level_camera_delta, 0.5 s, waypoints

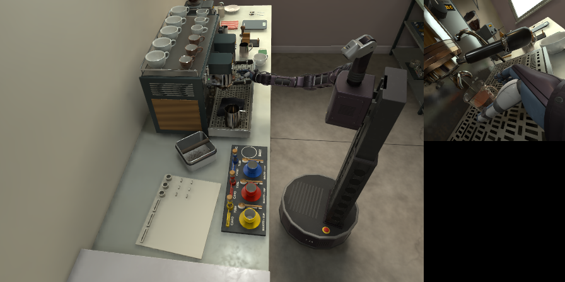R 87 1121 1579, -96 26 6, 6 0 100, 81, tips 12 -8 104, 17 87 105, 4 87 106, -10 87 102, -24 86 87. Base. Camera 1208, -6 74 67, 100 8 0

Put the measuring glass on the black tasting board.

R457499503500500500500t500500500i500500500m500500500r500500500l501500500 B500500500
